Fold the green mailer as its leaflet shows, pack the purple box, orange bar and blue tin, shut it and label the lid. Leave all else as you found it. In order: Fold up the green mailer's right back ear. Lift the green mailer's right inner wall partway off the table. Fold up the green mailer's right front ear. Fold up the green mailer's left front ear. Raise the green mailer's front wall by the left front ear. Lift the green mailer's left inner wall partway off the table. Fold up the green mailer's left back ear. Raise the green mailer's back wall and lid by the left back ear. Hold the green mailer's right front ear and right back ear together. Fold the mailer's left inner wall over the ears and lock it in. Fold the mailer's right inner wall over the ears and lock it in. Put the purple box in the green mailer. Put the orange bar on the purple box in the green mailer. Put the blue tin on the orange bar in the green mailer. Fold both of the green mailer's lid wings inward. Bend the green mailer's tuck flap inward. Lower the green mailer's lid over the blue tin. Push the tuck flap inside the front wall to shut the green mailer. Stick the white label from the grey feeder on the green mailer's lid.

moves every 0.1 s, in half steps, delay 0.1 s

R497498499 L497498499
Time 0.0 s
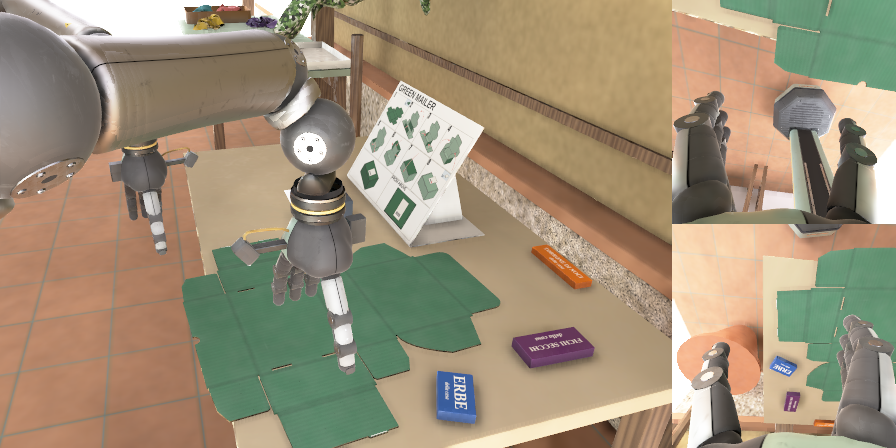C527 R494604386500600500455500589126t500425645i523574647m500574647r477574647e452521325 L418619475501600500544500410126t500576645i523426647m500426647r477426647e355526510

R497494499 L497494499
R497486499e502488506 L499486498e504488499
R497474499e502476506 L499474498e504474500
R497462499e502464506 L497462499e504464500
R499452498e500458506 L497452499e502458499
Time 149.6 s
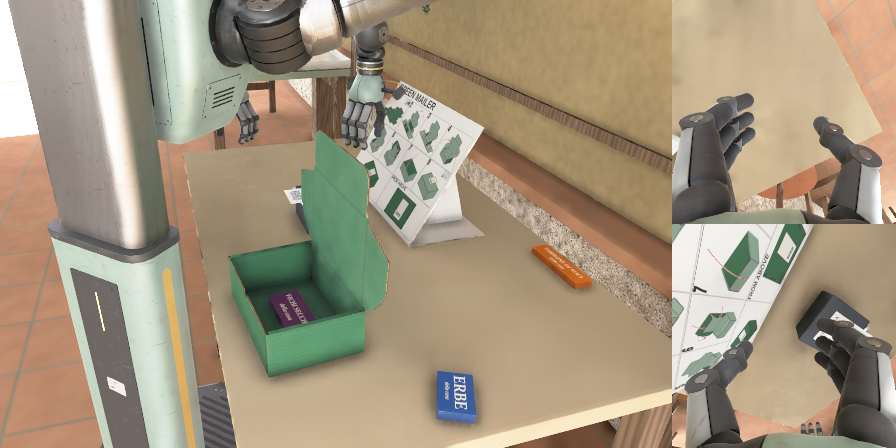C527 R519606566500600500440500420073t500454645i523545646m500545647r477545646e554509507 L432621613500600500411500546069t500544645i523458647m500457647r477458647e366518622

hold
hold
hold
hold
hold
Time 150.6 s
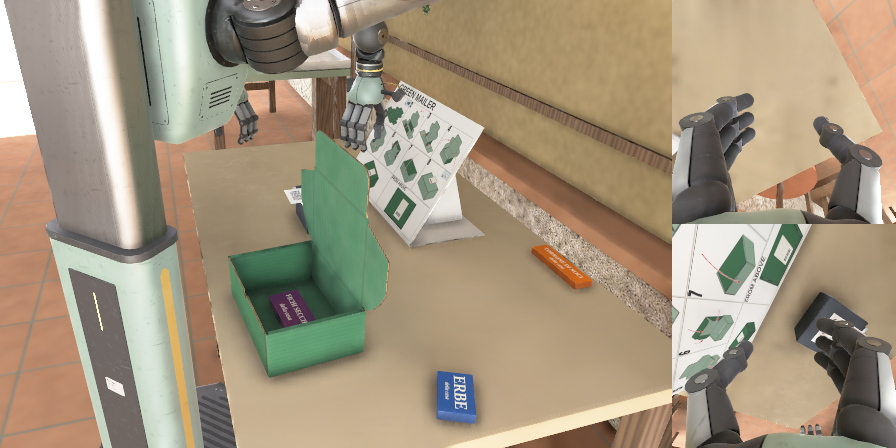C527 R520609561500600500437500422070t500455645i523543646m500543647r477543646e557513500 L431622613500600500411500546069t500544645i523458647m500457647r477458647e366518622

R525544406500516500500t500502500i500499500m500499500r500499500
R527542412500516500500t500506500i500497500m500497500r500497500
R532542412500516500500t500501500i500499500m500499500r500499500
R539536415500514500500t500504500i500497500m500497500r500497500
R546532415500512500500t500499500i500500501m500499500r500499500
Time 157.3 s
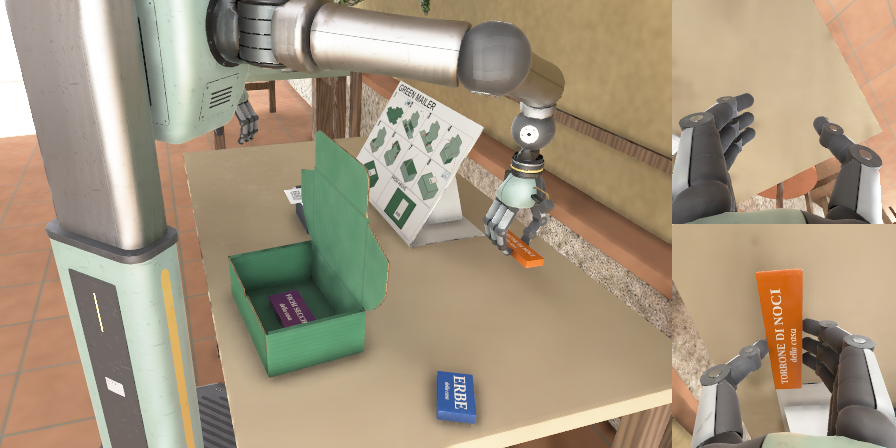C527 R588636496501600500404501471035t500474644i523528646m500527646r477527647e550537439 L432621613500600500411500546069t500544645i523458647m500457647r477458647e366518622

R390490494
R391492507
R394494521e496504495
R399494532e510504513
R401494544e524500533
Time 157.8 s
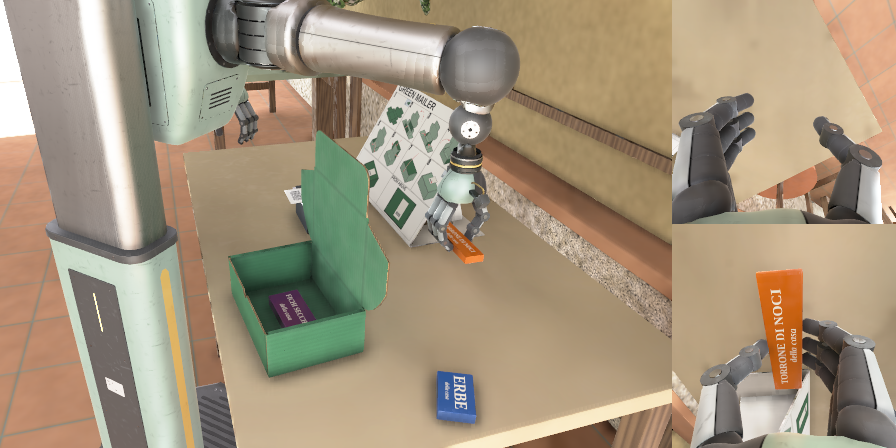C527 R557634498501600500404501471035t500474644i523528646m500527646r477527647e545538431 L432621613500600500411500546069t500544645i523458647m500457647r477458647e366518622

R410492555e536500557
R422484570
R441472579501500502500
R464460588
R485450592
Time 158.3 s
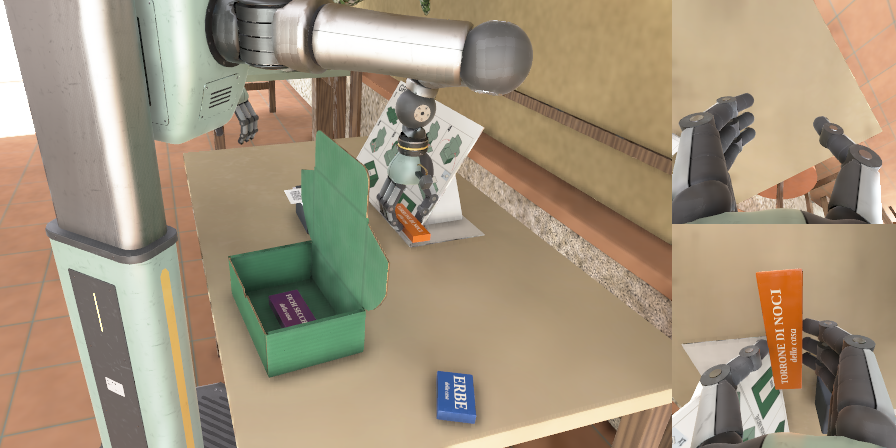C527 R538631514501600500404501471035t500474644i523528646m500527646r477527647e554537447 L432621613500600500411500546069t500544645i523458647m500457647r477458647e366517622

R503444589
R515440587
R521440584e511462582
R521440584e506446579
R521440584e500442580
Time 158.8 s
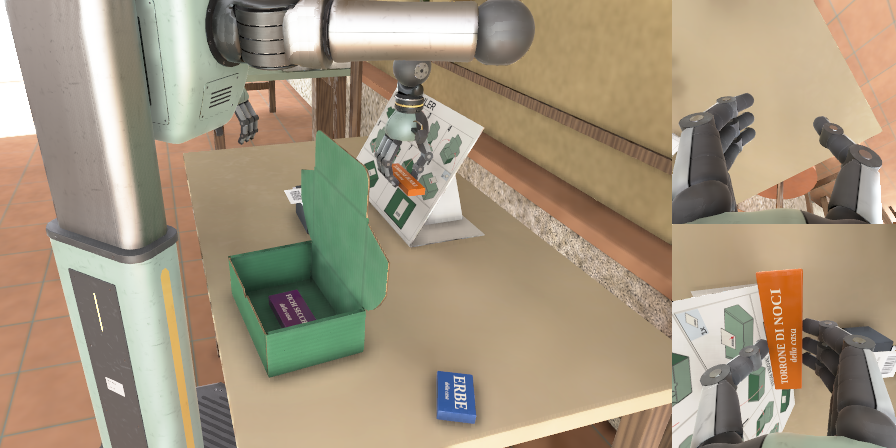C527 R539616538500600500404500471035t500474644i523528646m500527646r477527647e561531471 L432621613500600500411500546069t500544645i523458647m500457647r477458647e366517622

R521438586e492432578
R521438586e484424579
R523440585e475420579
R523438584e469428579
R522440582501500497500e464436577
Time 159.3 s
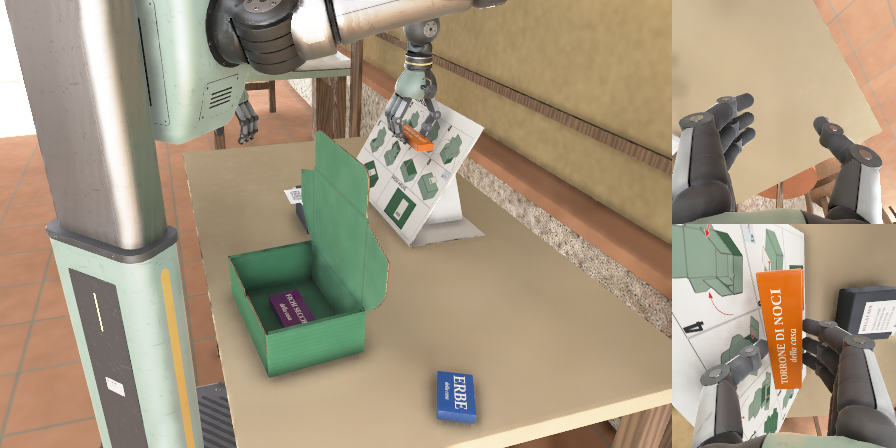C527 R545600562499600500404499471035t500474644i523528646m500527646r477527647e558512492 L432621613500600500411500546069t500544645i523458647m500457647r477458647e366517622

R522440582e460446578
R520442578e461460576
R510464548
R501486514
R499498496
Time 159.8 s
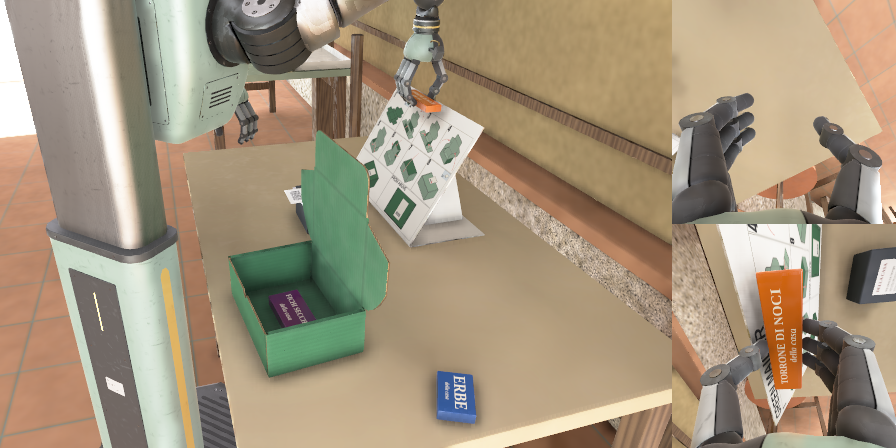C527 R551586582500600500404500471035t500474644i523528646m500527646r477527647e549499510 L432621613500600500411500546069t500544645i523458647m500457647r477458647e366517622

hold
hold
hold
hold
R497498497
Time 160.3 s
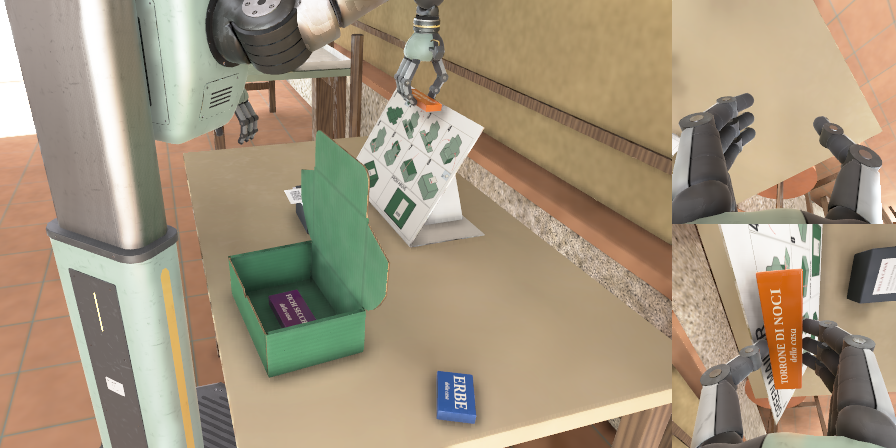C527 R551586582500600500404500471035t500474644i523528646m500527646r477527647e549499509 L432621613500600500411500546069t500544645i523458647m500457647r477458647e366517622

hold
R499498496
hold
hold
B499503497
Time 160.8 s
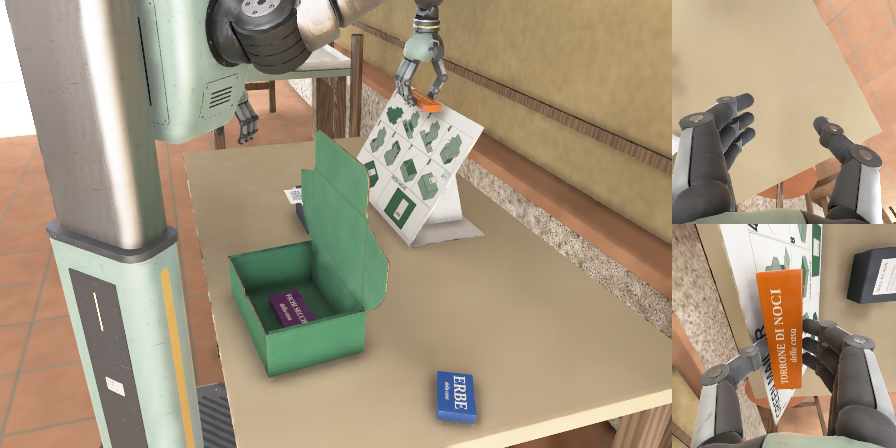C527 R551586582500600500404500471035t500474644i523528646m500527646r477527647e549499509 L432621613500600500411500546069t500544645i523458647m500457647r477458647e366517622

B495510487
B490522473
B485533460
B481543449
B478549442
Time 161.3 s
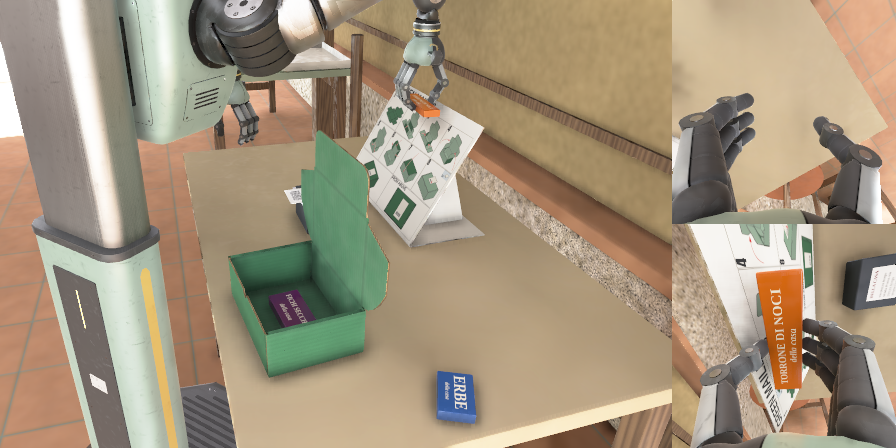C527 R547587569500600500402500480035t500474644i523528646m500527646r477527647e535499495 L431621612500600500416500555069t500544645i523458647m500457647r477458647e366517628

B476555434
B475558430
B476558431
B477556434
B478551438
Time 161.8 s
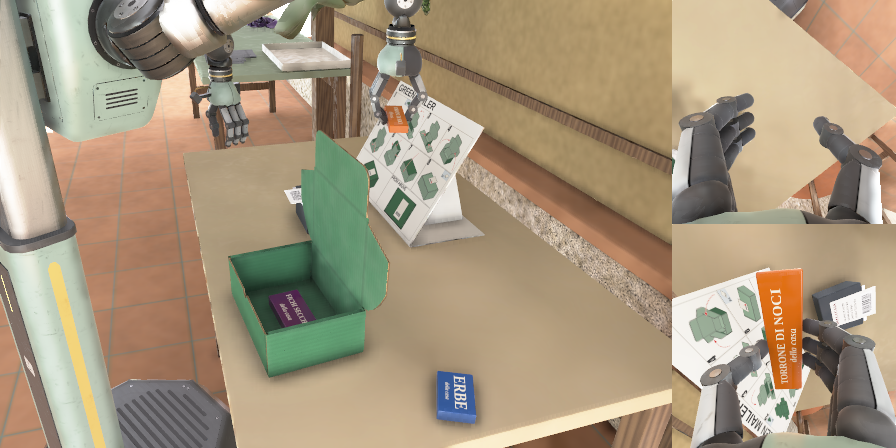C527 R531586542500600500400500503035t500474644i523528646m500527646r477527647e506499473 L427621609500600500430500572069t500544645i523458647m500457647r477458647e368517638

B481543447
B485535457
B489524470
B494512484
hold
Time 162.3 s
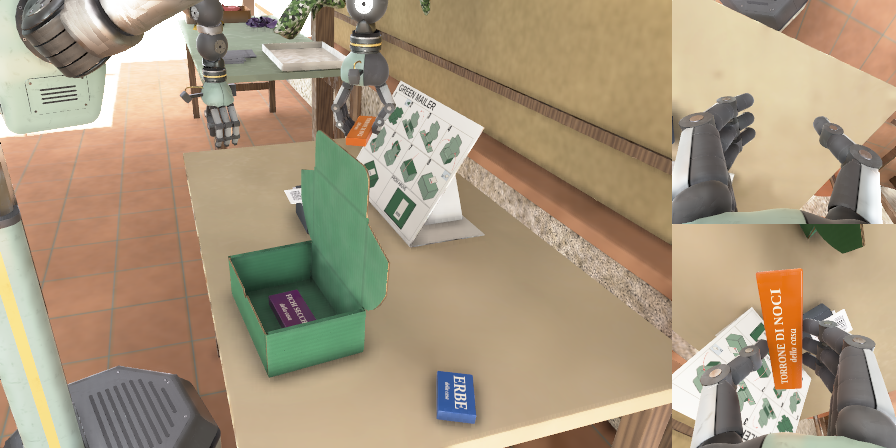C527 R512586522501600500402501522035t500474644i523528646m500527646r477527647e476499459 L424621608500600500445500584069t500544645i523458647m500457647r477458647e372518648

hold
hold
hold
hold
hold
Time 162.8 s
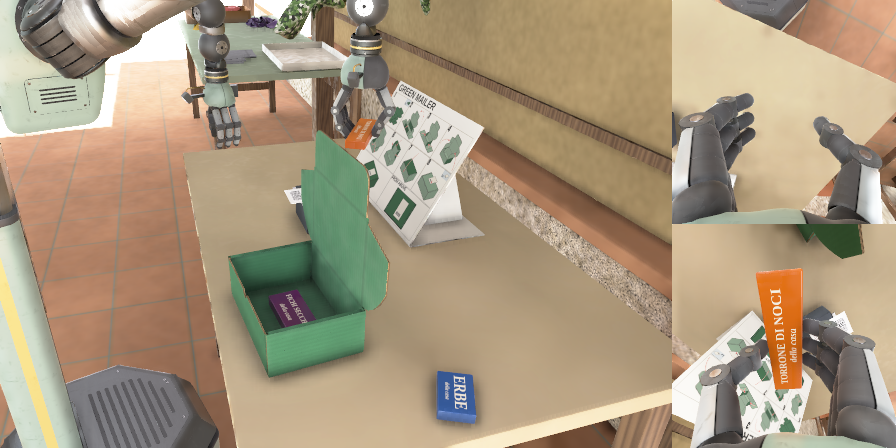C527 R513587521500600500402500522035t500474644i523528646m500527646r477527647e476499459 L425621607500600500446500584069t500544645i523458647m500457647r477458647e372517648

hold
hold
Rt500509497i500497500m500496500
hold
R511510485500496500500
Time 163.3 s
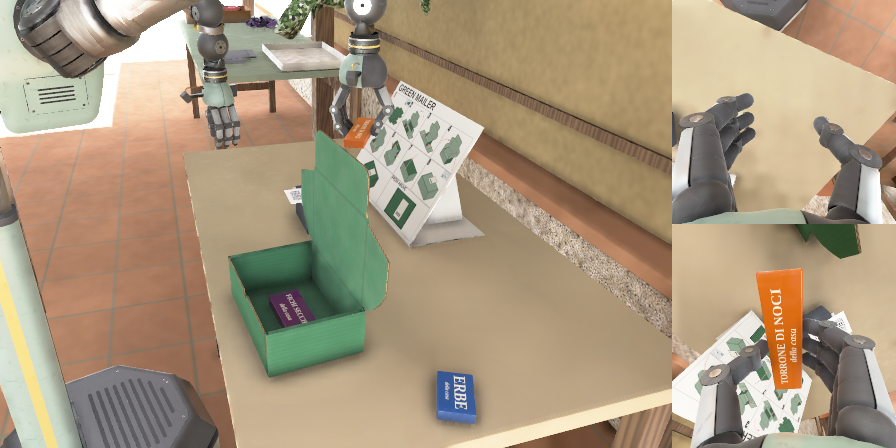C527 R513586521500600500402500522035t500474644i523528646m500527646r477527647e476499459 L425621607500600500446500584069t500544645i523458647m500457647r477458647e372517648

R538534459500488500500
R557552438500484500500
R565558431500482500500
R561556431500482500500
R554552429499482498500
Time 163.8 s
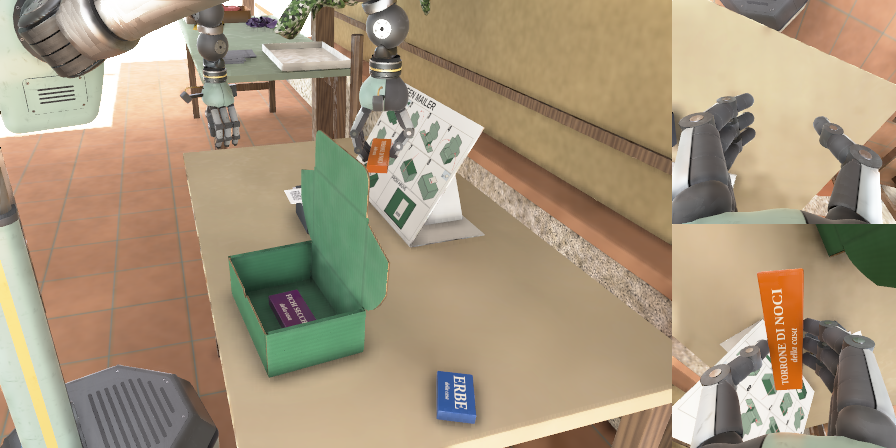C527 R526598508499600500400499509035t500475644i523528647m500528647r477528647e478507455 L425621607500600500446500584069t500544645i523458647m500457647r477458647e372517648

R547550423499484498500
R541546419501486497500e507544475
R539540414499488498500e507550474
R538532407499488498500e504542477
R538520405500490500500e501534480
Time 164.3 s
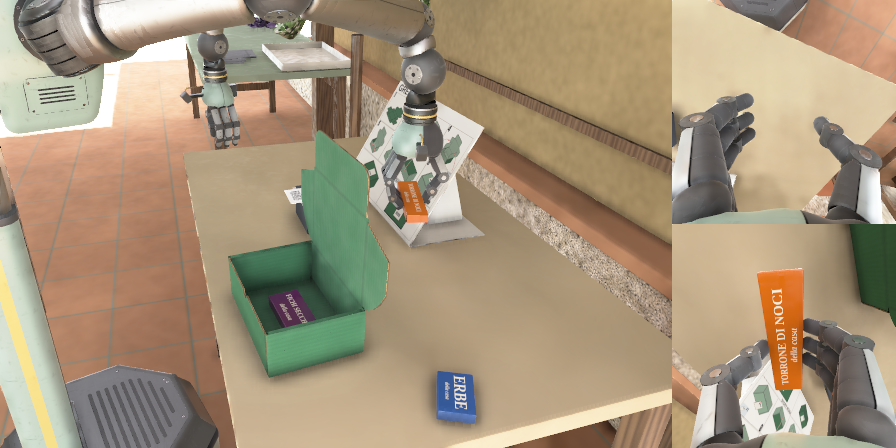C527 R539612486500600500400500495035t500475644i523528647m500528647r477528647e479517447 L425621607500600500446500584069t500544645i523458647m500457647r477458647e372517648

R537506403500494500500e499520487
R530504402499496498500e501516491
R523510400499496498500e498524484
R512520396499494498500e498528484
R509526398499494498500e498532484
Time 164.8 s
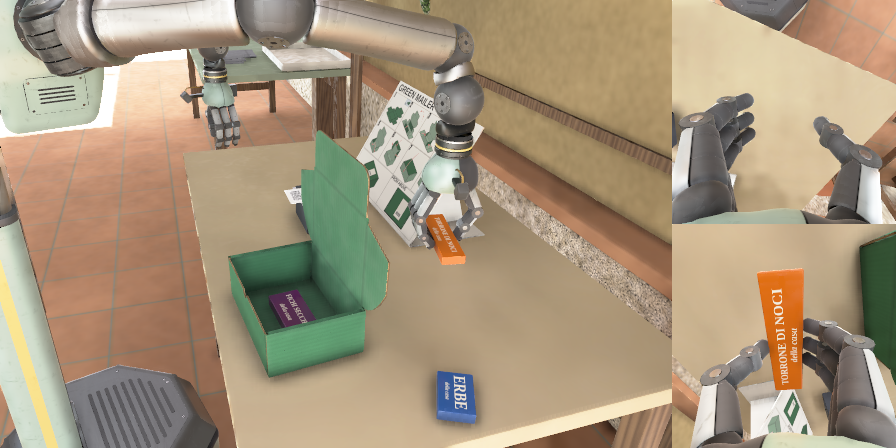C527 R548616461500600501400500490035t500475644i523528647m500528647r477528647e478522443 L425621607500600500446500584069t500544645i523458647m500457647r477458647e372518648

R504526397499494498500e497534488
R497524396498494501500e502532488
R487518397e498532484
R473512401
R459512402
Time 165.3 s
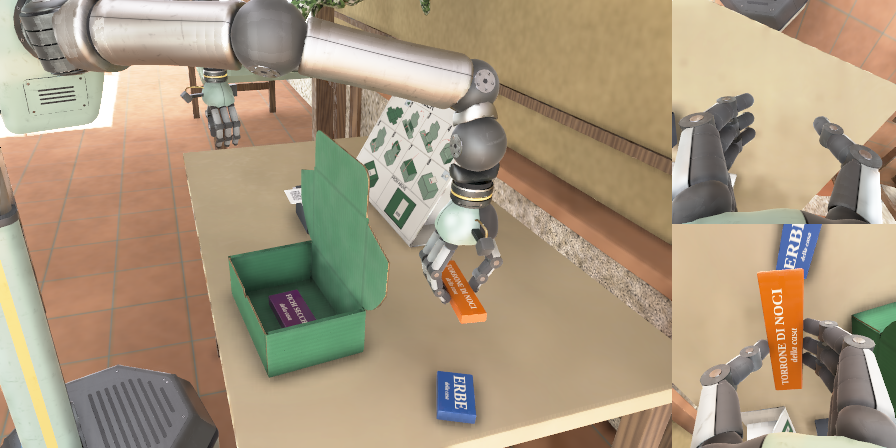C527 R548623430500600500401500485035t500475644i523528647m500528647r477528647e475531434 L425621607500600500446500584069t500544645i523458647m500457647r477458647e372517648

R450514406499498498500
R443518411
R440522414500498500500
R433520423500496500500
R419514438500496500500
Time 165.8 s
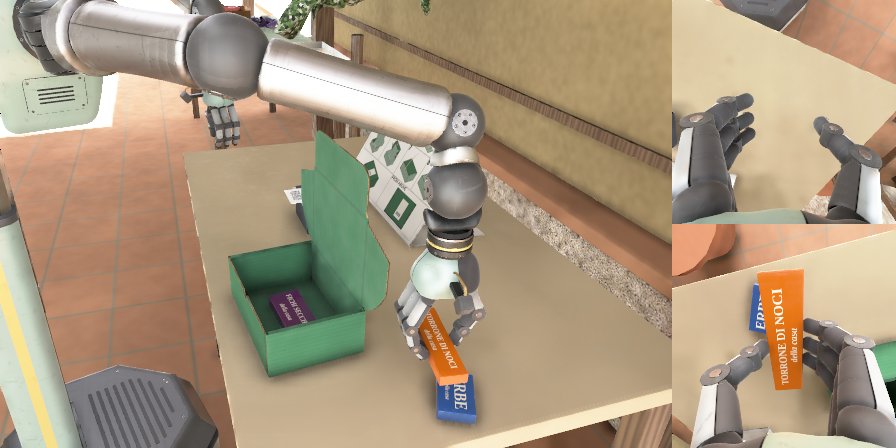C527 R536629407500600500401500484035t500475644i523528647m500528647r477528647e466533418 L425621607500600500446500584069t500544645i523458647m500457647r477458647e372517648

R405502467501498502500
R399488501501496502500
R400474531e407524434
R409466552500496500500e422502451
R412462561e434484464
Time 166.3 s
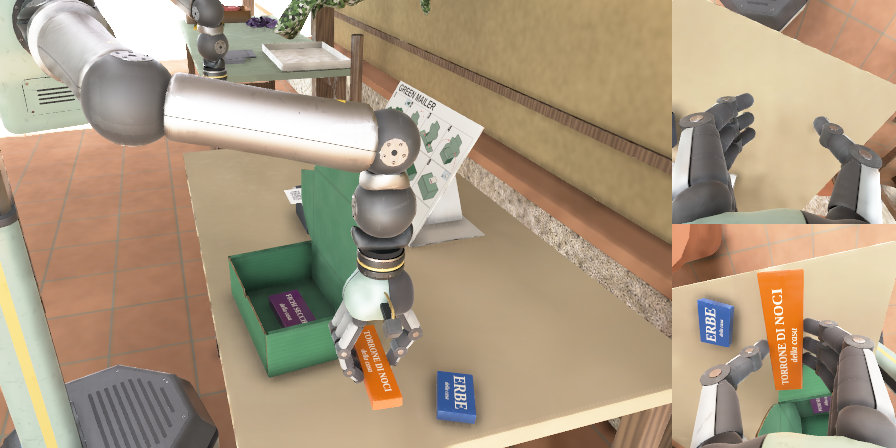C527 R512628401500600500402500480035t500475644i523528647m500528647r477528647e441540397 L424621607500600500446500584069t500544645i523458647m500457647r477458647e372518648

R414462565501498502500e441474472
R416464566503496501500e448470478
R419468567e460470486 Le504500499
R425476577503496503500e475466493
R439486589501492504500e503466501
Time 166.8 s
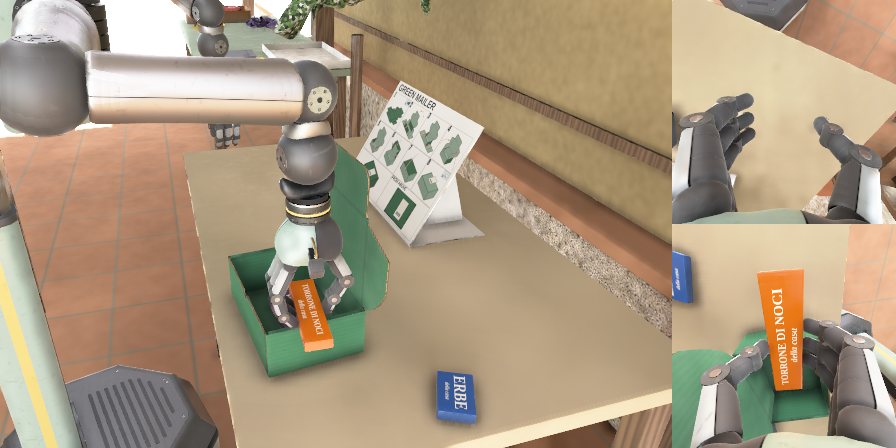C527 R489618417501600499403501477035t500475644i523528647m500528647r477528647e424533389 L425621607500600500446500584069t500544645i523458647m500457647r477458647e372518648

R458500601501488502500e530470512
R481514602501486502500e559478524
R496526603501484502500e577496532
R505532604503484501500e585522541
R507524581503488501500
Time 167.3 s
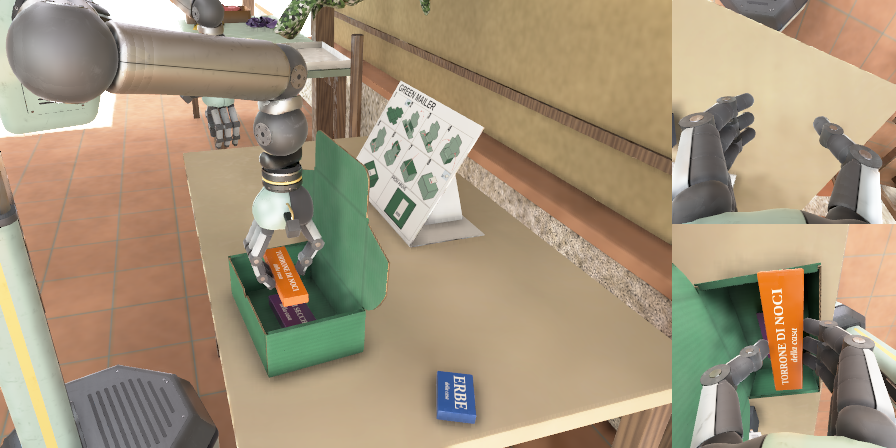C527 R481621446500600499406500465035t500475644i523528647m500528647r477528647e438528395 L425621607500600500446500584069t500544645i523458647m500457647r477458647e372518648

R503510540
hold
hold
hold
hold
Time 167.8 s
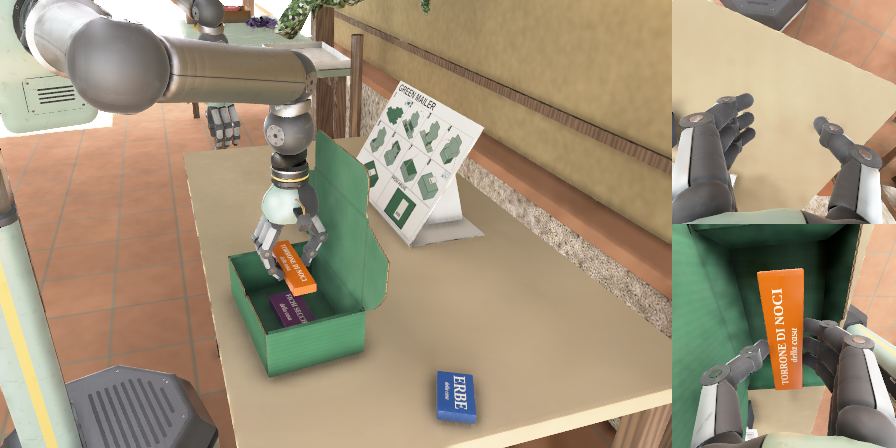C527 R482624454500600500408500461035t500475644i523528647m500528647r477528647e442531397 L425621607500600500446500584069t500544645i523458647m500457647r477458647e372518648

hold
hold
R498496501
hold
hold
hold
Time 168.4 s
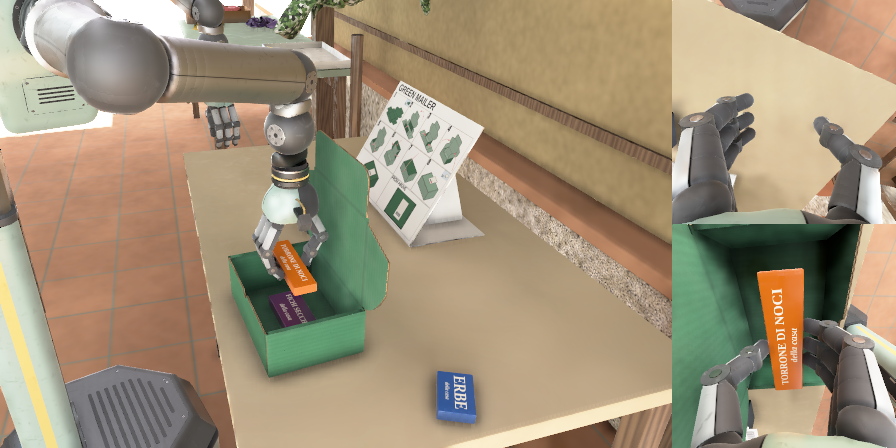C527 R482623454500600500408500461035t500475644i523528647m500528647r477528647e442531397 L425621607500600500446500584069t500544645i523458647m500457647r477458647e372518648

R500536500
R501574502
R500590500
R497582499499500498500t500507498i500495499m500494499r500495499
R496562500
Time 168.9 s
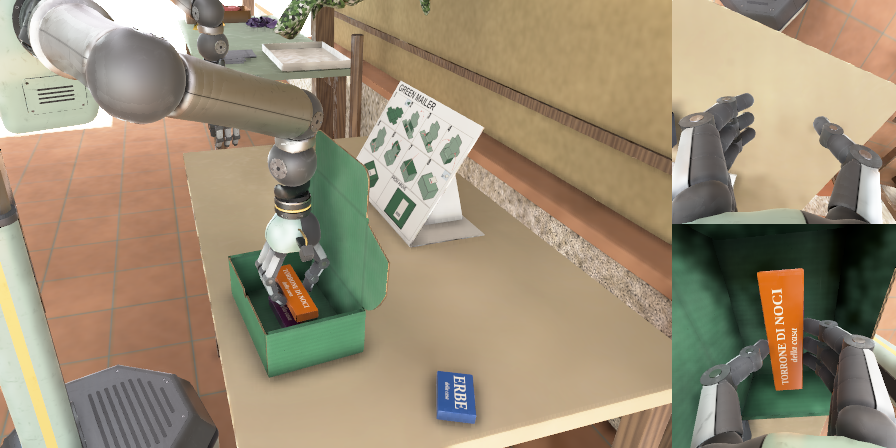C527 R483641454499600500408499461035t500475644i523528647m500528647r477528647e447535400 L425621607500600500446500584069t500544645i523458647m500457647r477458647e372518648

R496536501
R496514500
Rt500505499m500496499r500496499
R498508501t500502500i500499500m500499500r500499500
Rt500501500i500501500m500501500r500501500
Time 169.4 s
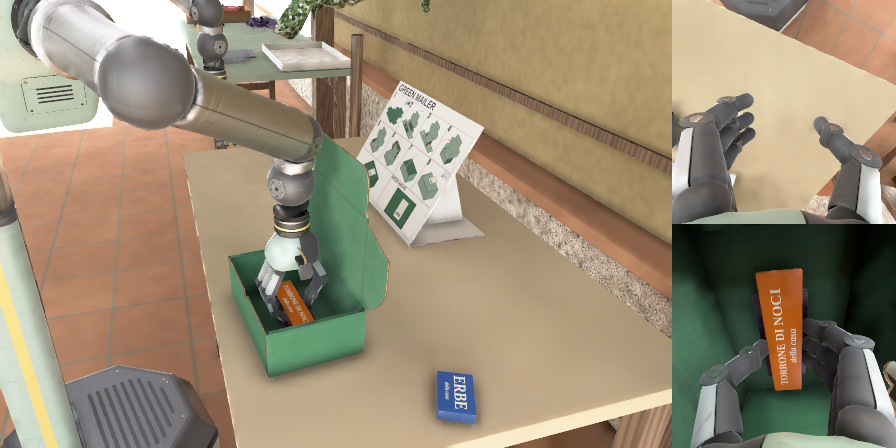C527 R483645454500600500408500461035t500474644i523527646m500527646r477527646e448536401 L424621607500600500446500584069t500544645i523458647m500457647r477458647e372518648

Rt500499500i500501500r500501500
Ri500502501m500502501r500502501
Rt500499500i500502501m500502501r500502501
Rt500498500i500505501m500505501r500505501
Rt500492500i500509501m500509501r500509501
Rt500488500i500512500m500512500r500512500
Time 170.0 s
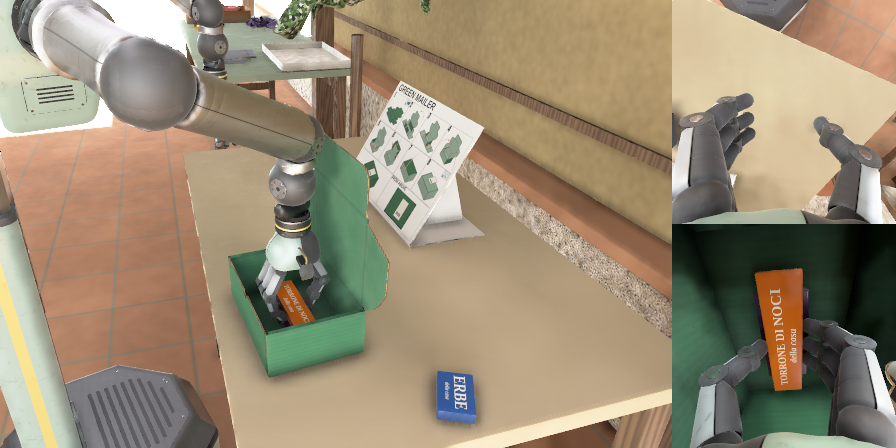C527 R483645454500600500408499461039t500472644i523529646m500529646r477529646e448537402 L424621607500600500446500584069t500544645i523458647m500457647r477458647e372518648

Rt500491501i500512501m500512501r500513501
Rt500495501i500511501m500511501r500512501
Ri500509501m500509501r500509501
Ri500499500m500501500r500499500
Ri500495500m500496500r500494500
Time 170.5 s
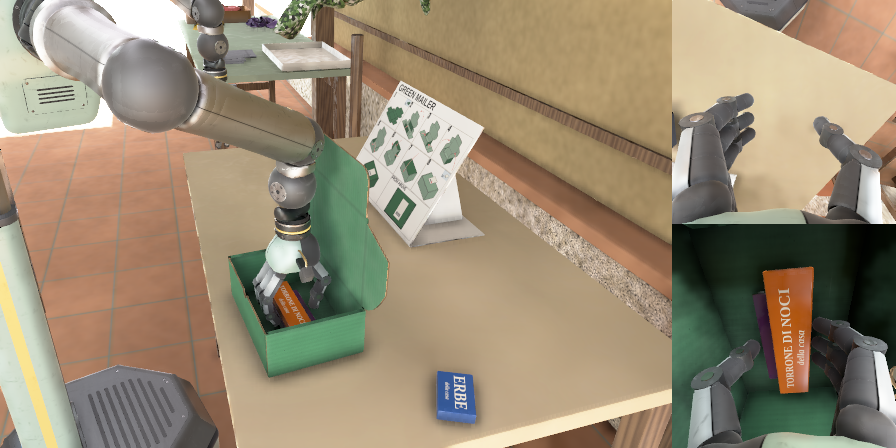C527 R483647454500600500408500461062t500462645i523542647m500542647r477543647e448537401 L425621607500600500446500584069t500544645i523458647m500457647r477458647e372518648

Ri500494500m500494500
hold
hold
R498478501
R498454501
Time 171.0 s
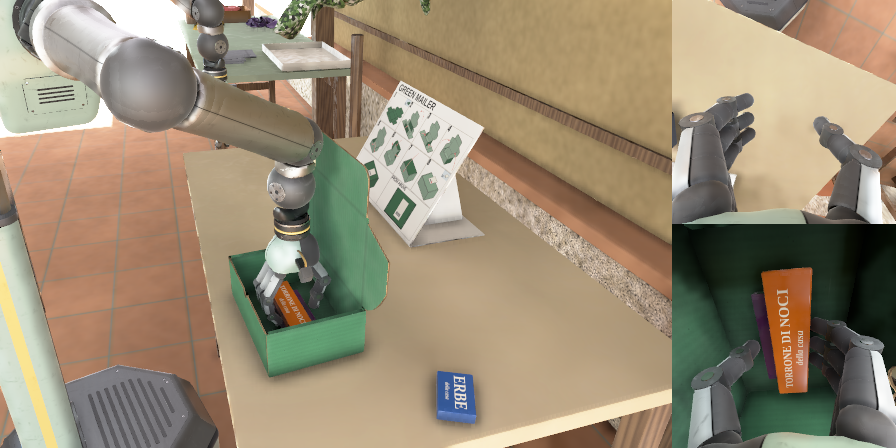C527 R483646454500600500408500461057t500462645i523537647m500537647r477537647e448536401 L425621607500600500446500584069t500544645i523458647m500457647r477458647e372518648

R498432501
R498416501
R496408501
R498410501
R498442501
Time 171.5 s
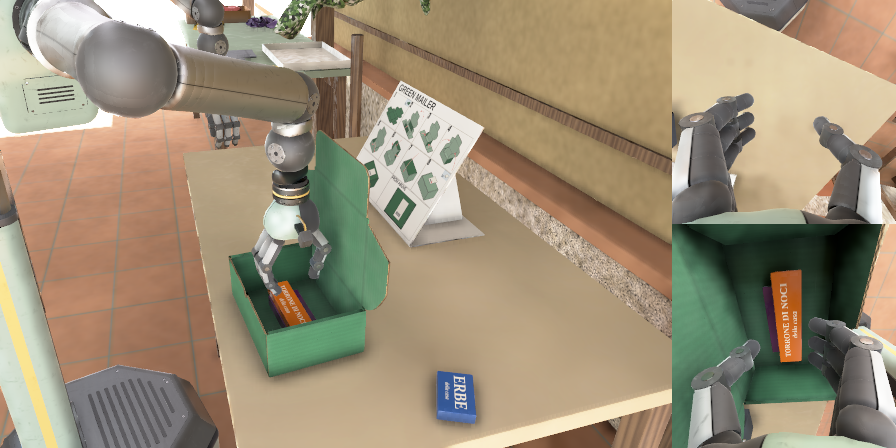C527 R483625454500600500408500461057t500462645i523537647m500536647r477537647e442530398 L425621607500600500446500584069t500544645i523458647m500457647r477458647e372518648

hold
hold
hold
hold
hold
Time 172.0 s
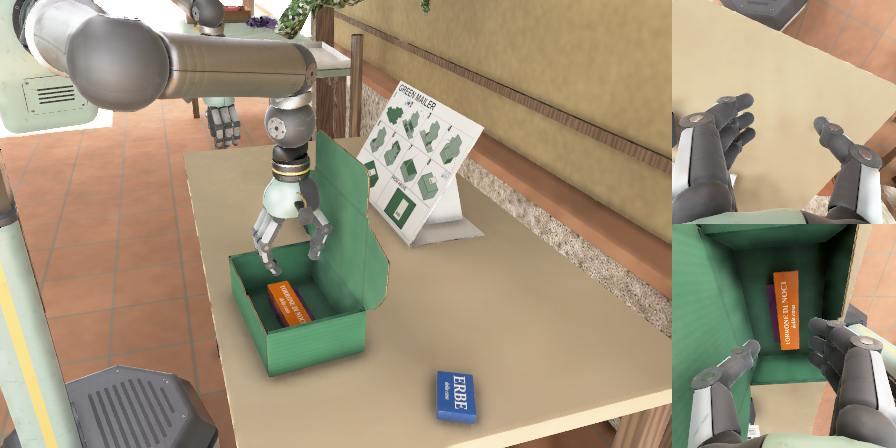C527 R483621454500600500408500461057t500462645i523537647m500536647r477537647e442530398 L425621607500600500446500584069t500544645i523458647m500457647r477458647e372518648

R496498500
R496498500
hold
R496498501
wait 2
B499496500
B496486499
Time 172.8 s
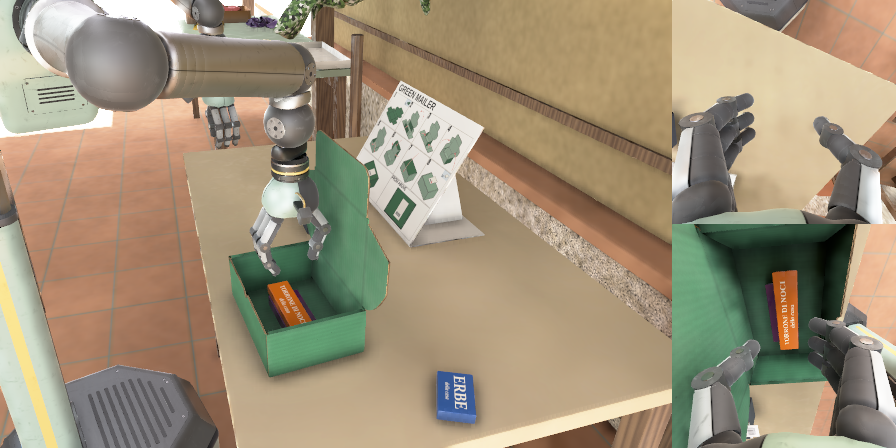C527 R482621454500600500408500461057t500462645i523537647m500536647r477537647e442530397 L425621607500600500446500584069t500544645i523458647m500457647r477458647e373518647

B492471499
B489458498
B487450498
B486447497
B487450498
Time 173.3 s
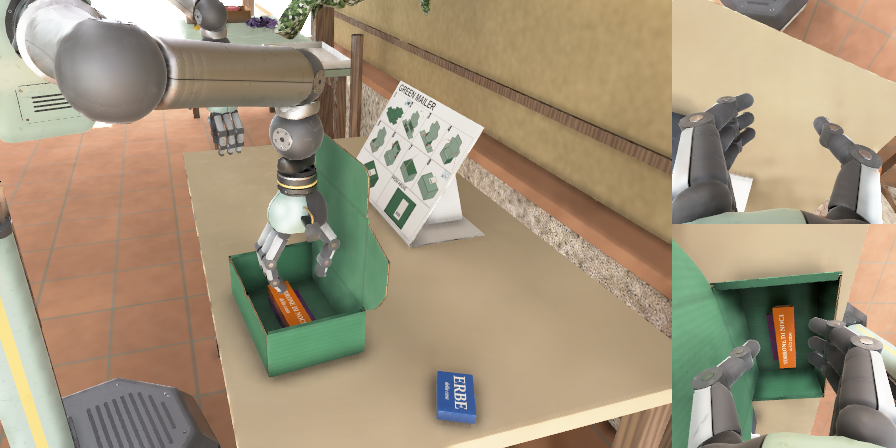C527 R487621437500600500408500462057t500462645i523537647m500536647r477537647e447530380 L430621590500600500446500584069t500544645i523458647m500457647r477458647e378518631

B489459498
B493471499
B497487499
hold
hold
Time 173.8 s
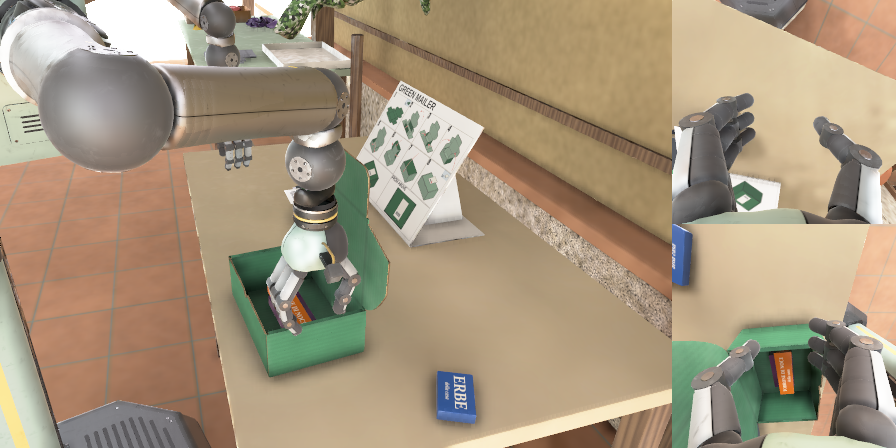C527 R493621416500600500407500462057t500462645i523537647m500536647r477537647e453530361 L437621570500600500447500585069t500544645i523458647m500457647r477458647e385518612

hold
hold
hold
hold
hold
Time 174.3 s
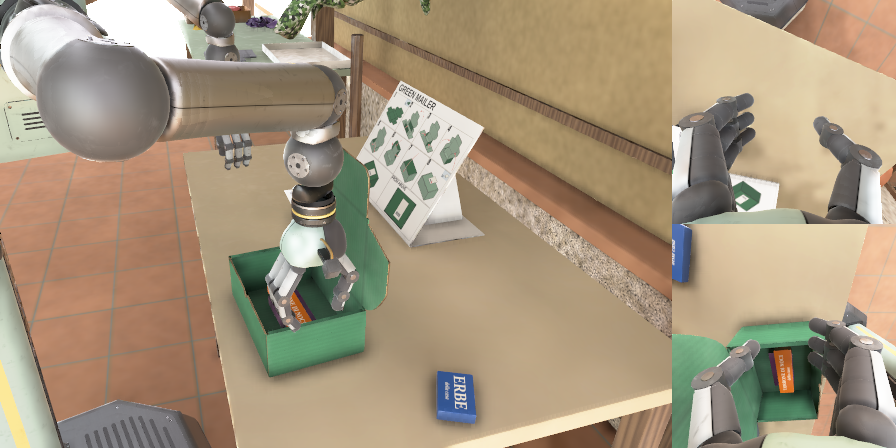C527 R493621417500600500407500462057t500462645i523537647m500536647r477537647e452530361 L437621571500600500447500585069t500544645i523458647m500457647r477458647e385518612

hold
hold
R499498464500516500500t500499500i500501500m500501500
R503500426500530500500t500496500i500504500m500504500r500504500
R507500415500536500500t500492500i500507500m500508500r500507500
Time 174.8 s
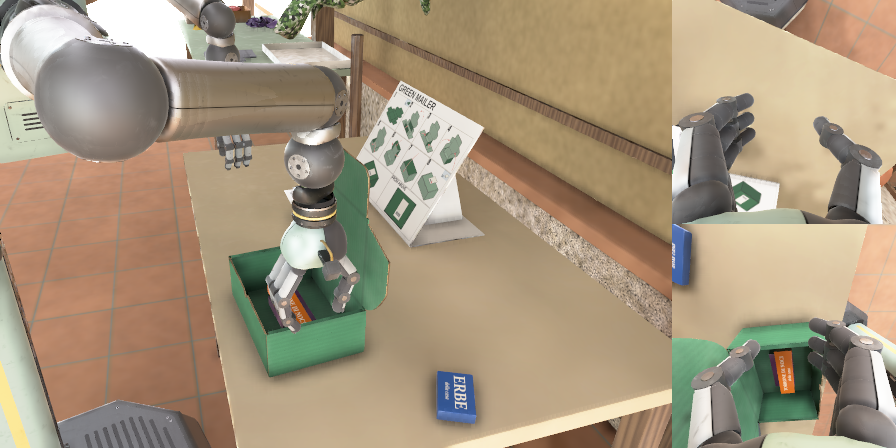C527 R493621415500600500406500466057t500462645i523537647m500536647r477537647e450529360 L437622571500600500447500585069t500544645i523458647m500457647r477458647e385518612

R519502428499534498500t500491500i500509500m500509500r500509500
R545508450499530498500
R569516474500524500500
R587522496500516500500
R591522511499510498500
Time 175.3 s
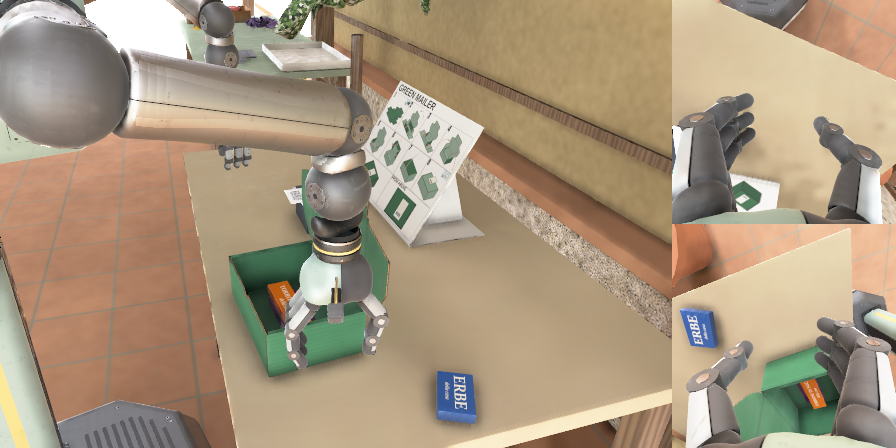C527 R506624398500600500400500497075t500453645i523546647m500546647r477545647e451529361 L437621571500600500447500585069t500544645i523458647m500457647r477458647e385518612

R592522519497508499500
R593522523497508499500
R591520524499506498500
R591520524499506498500
R591520524499508498500
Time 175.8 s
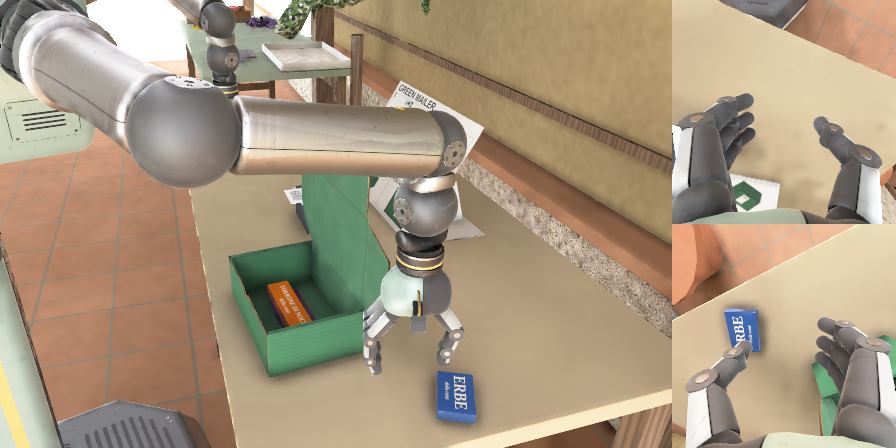C527 R532631403499600500400499504075t500453645i523546647m500546647r477546647e470543376 L437621571500600500447500585069t500544645i523458647m500457647r477458647e385518612

R586520522497506499500e565524586
R553510513497504499500e543506560
R519498505499502496500e515502522
hold
hold
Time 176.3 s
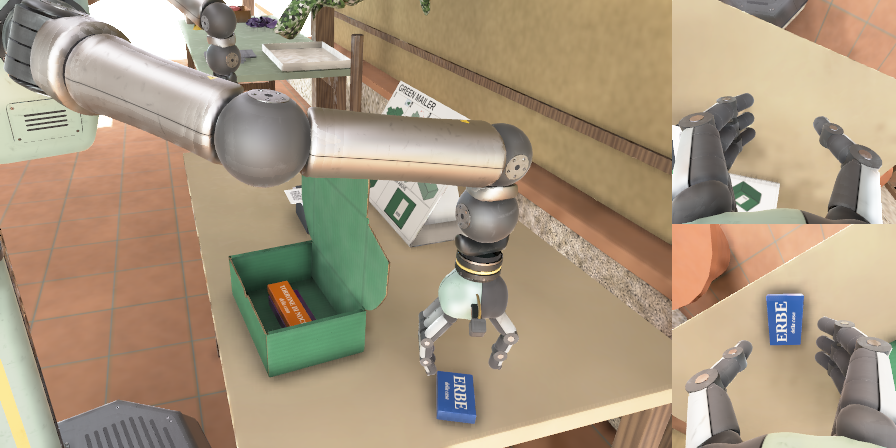C527 R547635407499600500400499508075t500453645i523546647m500546647r477546647e479547387 L437621571500600500447500585069t500544645i523458647m500457647r477458647e385518612

hold
hold
R497532499500508500500
R497562497500514500500
R497568497
